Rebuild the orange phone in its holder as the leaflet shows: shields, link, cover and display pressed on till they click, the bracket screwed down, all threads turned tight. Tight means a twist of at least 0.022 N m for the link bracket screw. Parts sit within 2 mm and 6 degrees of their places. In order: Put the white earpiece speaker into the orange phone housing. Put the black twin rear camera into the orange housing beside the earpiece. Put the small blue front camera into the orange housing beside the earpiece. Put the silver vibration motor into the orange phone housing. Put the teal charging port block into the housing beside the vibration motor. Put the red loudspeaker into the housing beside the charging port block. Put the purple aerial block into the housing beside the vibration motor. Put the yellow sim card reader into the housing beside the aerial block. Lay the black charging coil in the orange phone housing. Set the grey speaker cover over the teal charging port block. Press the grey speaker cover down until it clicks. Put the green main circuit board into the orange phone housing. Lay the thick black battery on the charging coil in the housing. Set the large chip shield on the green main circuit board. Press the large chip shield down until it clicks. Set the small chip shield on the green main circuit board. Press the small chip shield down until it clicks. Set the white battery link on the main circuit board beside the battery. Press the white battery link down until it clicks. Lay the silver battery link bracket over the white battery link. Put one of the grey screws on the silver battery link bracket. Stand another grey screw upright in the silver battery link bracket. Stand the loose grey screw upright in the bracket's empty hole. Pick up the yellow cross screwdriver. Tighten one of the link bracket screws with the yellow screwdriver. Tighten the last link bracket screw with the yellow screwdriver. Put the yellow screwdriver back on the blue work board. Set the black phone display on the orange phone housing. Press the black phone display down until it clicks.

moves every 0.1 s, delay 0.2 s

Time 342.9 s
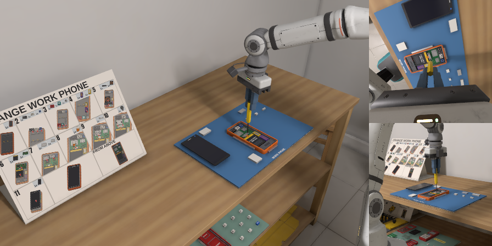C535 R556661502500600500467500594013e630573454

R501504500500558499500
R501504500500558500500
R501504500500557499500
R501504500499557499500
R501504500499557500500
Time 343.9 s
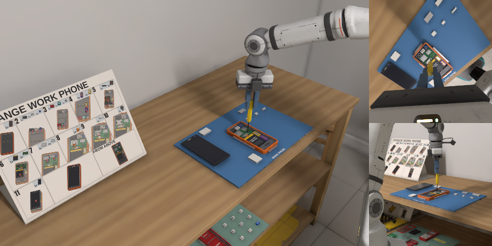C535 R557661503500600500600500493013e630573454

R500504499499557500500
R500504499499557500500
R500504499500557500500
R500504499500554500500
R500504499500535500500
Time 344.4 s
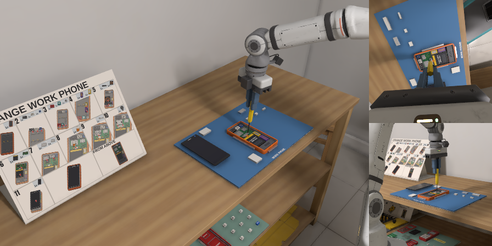C535 R557661502501600500535500406013e630573454

hold
hold
hold
R499504500500524500500
R499504499500543500500
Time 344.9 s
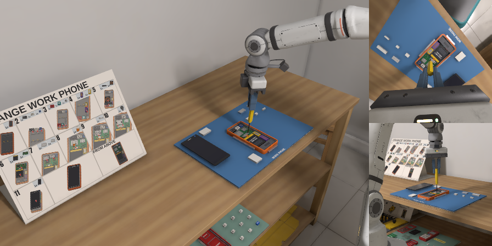C535 R557661502501600500506500400013e630573454

R500504500500533500500
R500503500
hold
R500504500500501500500
R500503500
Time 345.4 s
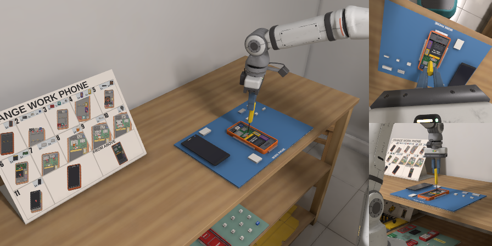C535 R557661502501600500465500406013e630573454

R500500500
R500497500500497500500
R500496500500478500500
R500497500500457500500
R500499501499446500500
R500499501499444500500
R500499501500444500500
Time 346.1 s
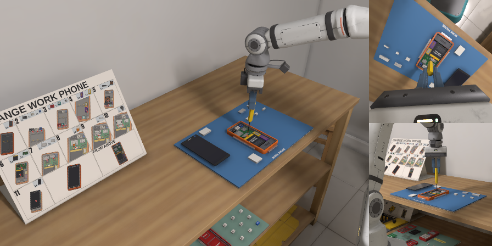C535 R557660502501600500496500400013e630573453

R499500500500444500500
R499500500500444500500
R500500500499444500500
R500500500499444500500
R499500500500444500500
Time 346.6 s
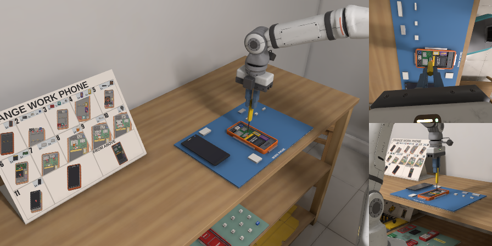C535 R556660502501600500584499446013e630573454

R499500500500444500500
R500499500500444500500
R500500500500444500500
R500500499500444500500
R500500499500444500500
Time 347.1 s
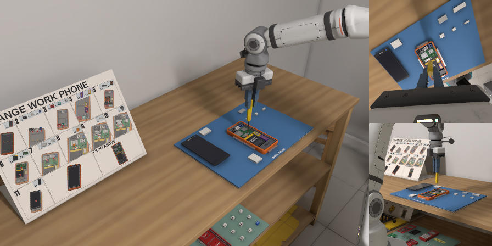C535 R556660502501600500589500546013e630573454

R500499500500444500500
R500500500500444500500
R500500499500444500500
R500500499500444500500
R500499499500444500500
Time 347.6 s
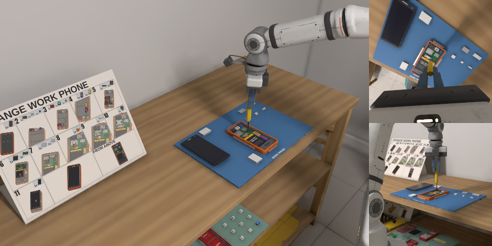C535 R556660502500600500506500600013e630573454

R501500500500444500500
R501500500500444500500
R501500500500444500500
R500499499500444500500
R500499499500444500500
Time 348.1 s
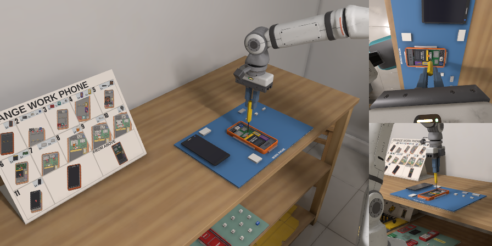C535 R556660502500600500417500556013e630573453

R501500500500444500500
R501500501500444500500
R501500501500448500500
R501503500500467500500
R500506500
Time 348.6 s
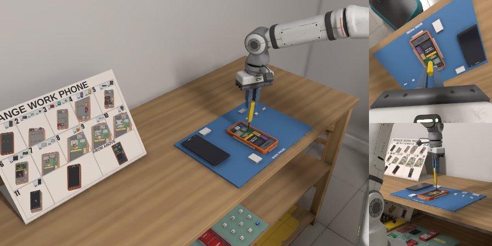C535 R557660502500600500410500457013e630573453

R500505500500498500500
R500503500500504500500
R500502500500523500500
R500502500500544500500
R500502499500554500500
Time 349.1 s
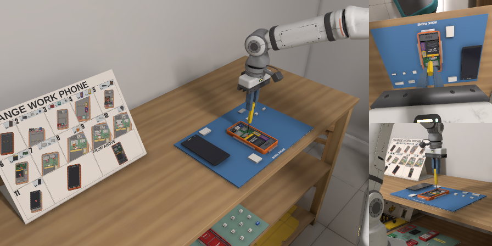C535 R557661502500600500422500437013e630573454

R499502500500557500500
R499502500500557499500
R499502500500557500500
R500502500500557500500
R500502500500557500500
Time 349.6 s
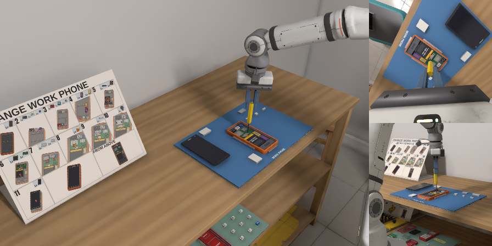C535 R556661502501600500402501520013e630573454

R500502500500557500500
R500502500500557500500
R500502501499557500500
R500502501499557500500
R500502500500557500500
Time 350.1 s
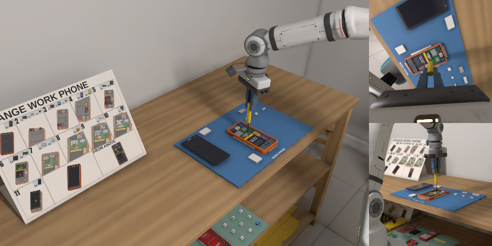C535 R556661502500600500477500597013e630573454

R500502500500557500500
R500502500500557500500
R500502501499557500500
R501502500500557500500
R501502500500557500500
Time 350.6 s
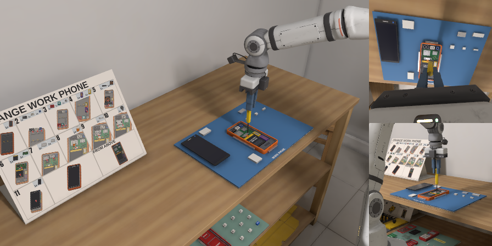C535 R556661502500600500572500569013e630573454

R501502500500557500500
R501502500500557500500
R501502500500557500500
R500502500500557500500
R500502500500557500500
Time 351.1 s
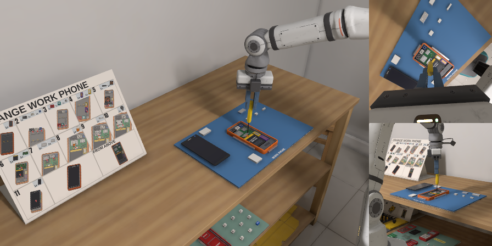C535 R557661502500600500598500483013e630573454

R500502499500557500500
R501502499500557500500
R500502499500553500500
R500502499500534500500
R500502500500514500500
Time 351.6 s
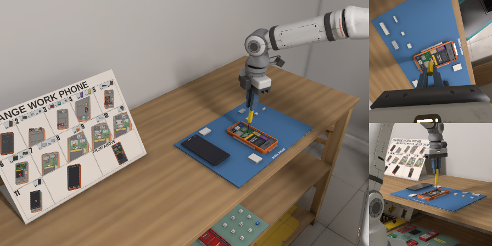C535 R557661502500600500535500406013e630573454

hold
R500502500
R500502500500504500500
R500502499500523500500
R500502499500540500500
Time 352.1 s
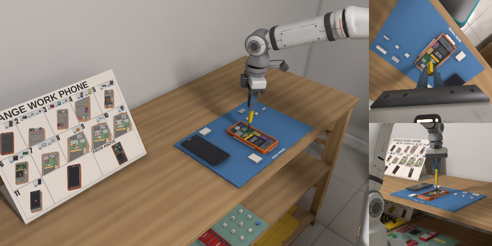C535 R557661502500600500505500400013e630573454

R500502499500531500500
R500502500500513500500
hold
hold
R500498500
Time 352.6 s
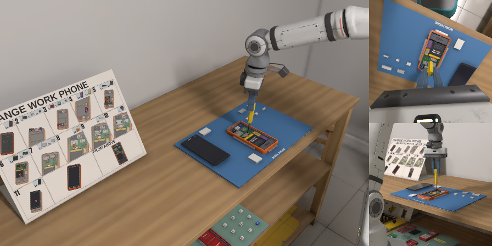C535 R557661502500600500465500406013e630573453

R500495500500497500500
R500494500500477500500
R500497500500456500500
R500499501499446499500
R500500501499445499500
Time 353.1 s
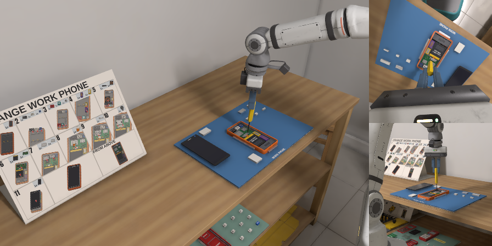C535 R557660502500600500487500401013e631573453

R500500501500444500500
R500500500500444501500
R500499500500444500500
R499499500500444500500
R499500500499444500500
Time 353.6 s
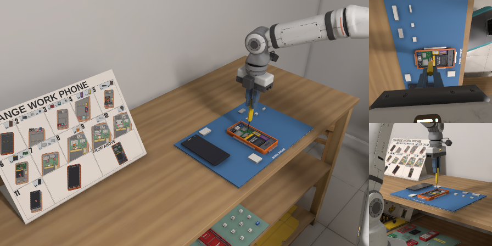C535 R557660502500600500578500438013e630573453

R500500500499444500500
R500500500500444500500
R499500499500444500500
R499500499500444500500
R500500500500444500500
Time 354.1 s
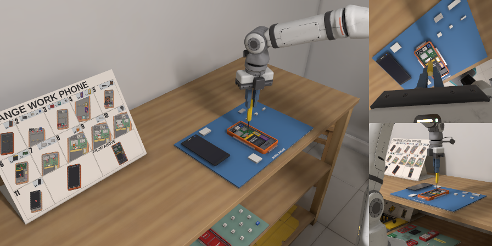C535 R556660502500600499589500546013e630573454

R500499500500444500500
R500499500500444500500
R500500500500444500500
R500500499500444500500
R500500499500444500500
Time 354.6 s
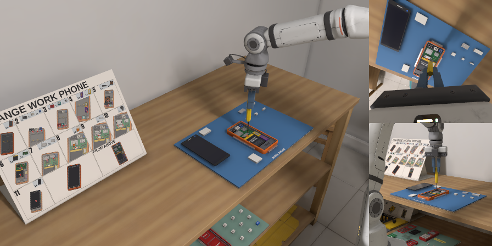C535 R556660502501600499506501600013e630573454

R501500499500444500500
R501500500500444500500
R501499500500444500500
R500499500500444500500
R500500500500444500500
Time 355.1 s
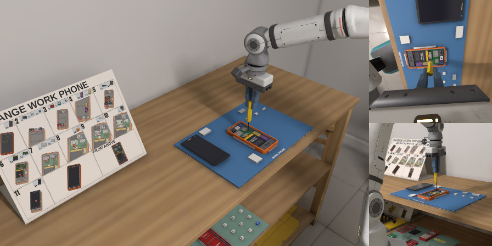C535 R556660502501600500423501564013e630573453

R501500500500444500500
R501500500500444500500
R501499500499444500500
R501500500499448500500
R500504500500467500500
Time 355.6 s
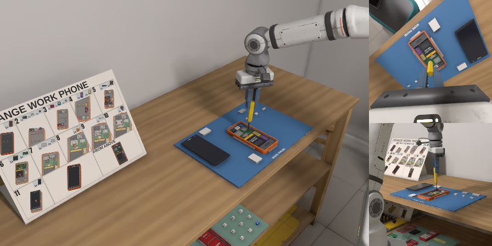C535 R557660502501600500406501466013e630573453

R500506500
R500505500500498500500
R500503500500503500500
R500503500500523500500
R500503500500543500500
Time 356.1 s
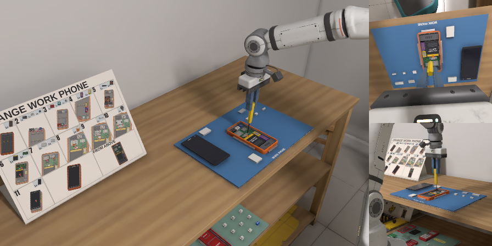C535 R557661502501600500425500433013e630573454

R500503500500553500500
R500503500500555500500
R500503500500556500500
R499503500500556500500
R499503500500555500500
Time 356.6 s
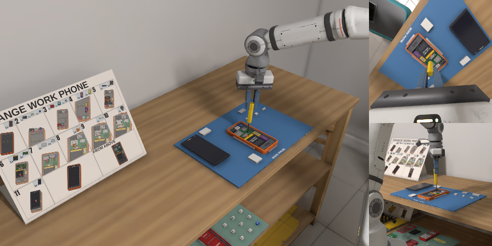C535 R556661502500600500400500507013e630573454

R499503500500555499500
R500503500500555500500
R500503500500556500500
R500503501500556500500
R500503501499555500500
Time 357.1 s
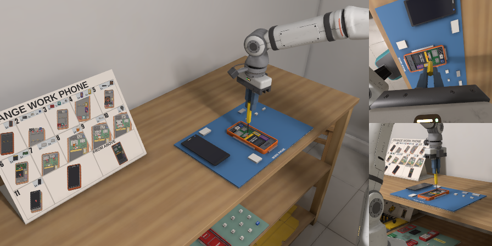C535 R556661502500600500462500592013e630573454

R500503501499555500500
R500503500500556500500
R500503500500556500500
R501502500500552500500
R500502500499533500500
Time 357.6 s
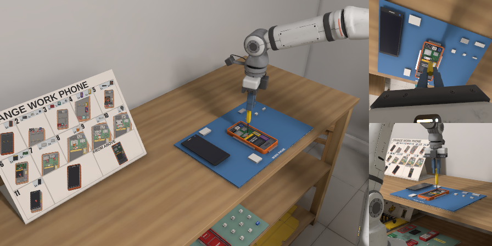C535 R556661502500600500558500581013e630573454

R500502500
R500502500500503500500
hold
hold
R500502500500521500500
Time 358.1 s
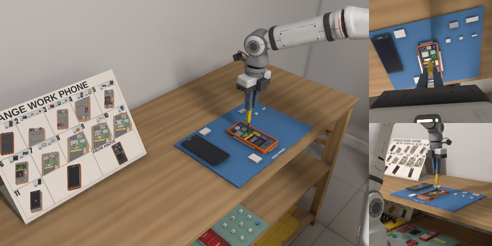C535 R556661502500600500579500561013e630573454

R500502500500542500500
R501502500500551500500
R501502500500552500500
R501502500500552500500
R500502500499549500500
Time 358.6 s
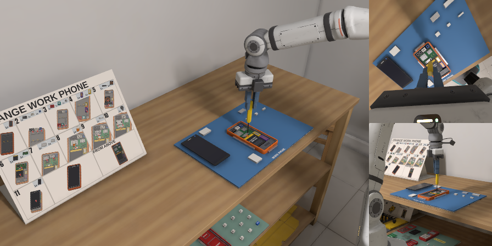C535 R556661502500600500600500499013e630573454

R500502500499531500500
R500502500500512500500
hold
hold
R500502500500515500500
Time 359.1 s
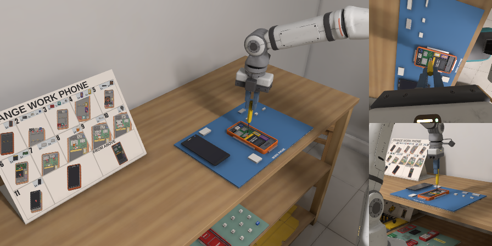C535 R557661502500600500589500455013e630573454

R500502499500528500500
R500502499500533500500
R500502499500532500500
R500502500500521500500
hold
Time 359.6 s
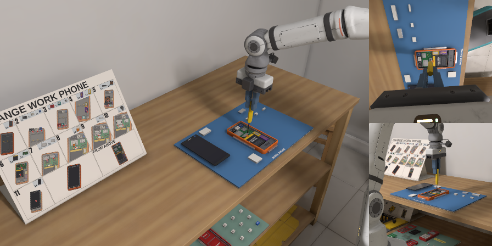C535 R557661502501600500563500422013e630573454

hold
hold
R500498500
R500494499500499500500
R497493497500485500500
R495496495500470500500
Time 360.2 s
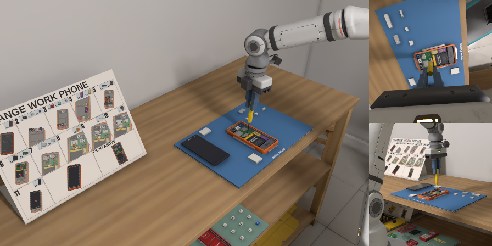C535 R557661502501600500558499418013e630573454

R493500494499463500500
R493500494499463500500
R493500493500463500500
R493500493500465500500
R496502496500477500500
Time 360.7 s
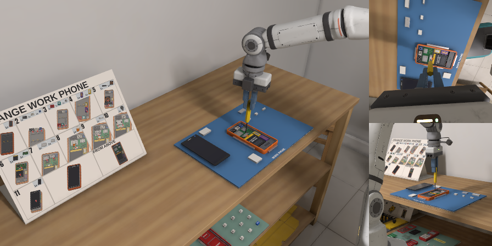C535 R554660500501600500590499456013e629573453

R499504499
R500505500
R500504500
hold
R500503500500503500500
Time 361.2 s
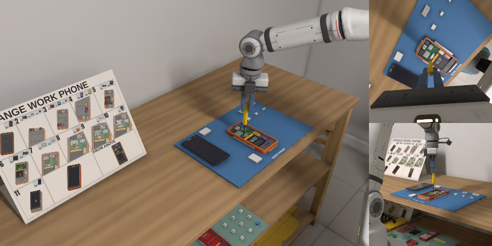C535 R552661498501600500599499488013e628574453

R501503500500515500500
R501503500500528500500
R501503500500534500500
R500502500499533500500
R500502500499522500500
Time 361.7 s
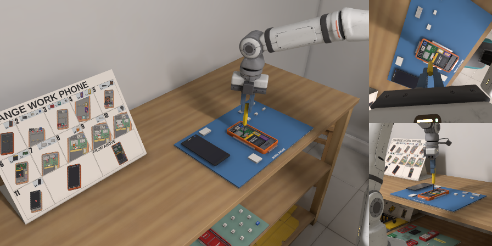C535 R552661498500600500593500463013e628574453

hold
R500502499500503500500
hold
hold
R501502500500523500500
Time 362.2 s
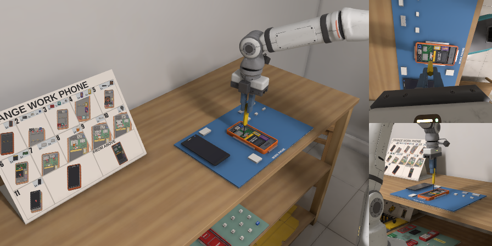C535 R552661498501600500581499441013e628574453

R501503499500541500500
R501503500500532500500
R500503500
hold
R500503500499501500500
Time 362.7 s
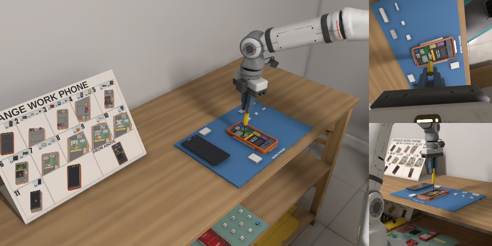C535 R552661498500600500551500414013e628574453

hold
hold
R500503499500522500500
R500503499500541500500
R500503499500532500500
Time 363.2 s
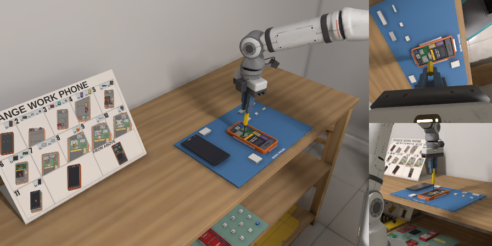C535 R552661498500600500547500412013e628574453

hold
R500503500
hold
R500503500499504500500
R500503500500523500500
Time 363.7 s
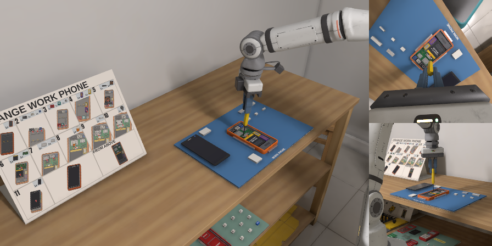C535 R552661498500600500513500401013e628574453

R500503499500539500500
R500503499500530500500
hold
R500502500
hold
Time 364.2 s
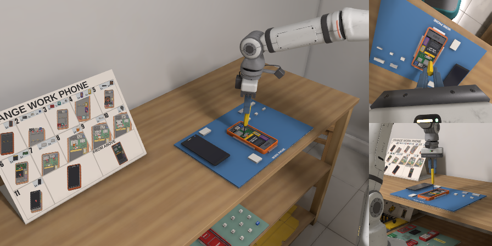C535 R552661498500600500475500403013e628574453

R500502500499501500500
R500499500
R500497500500496500500
R500496500500478500500
R500497500500458500500
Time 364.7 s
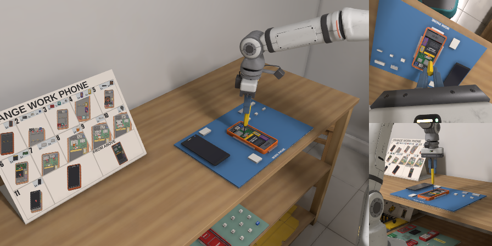C535 R552661498500600500473500404013e628574453

R500499500500447500500
R500500500500444500500
R500500501500444500500
R500500501499444500500
R500500500499444500500
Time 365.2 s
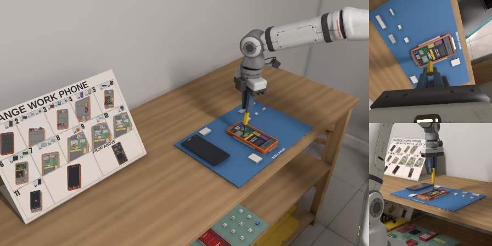C535 R552661498500600500562500421013e628573453

R500500500500447500500
R500501500500464500500
R500503500500482500500
R500504500
R500503500
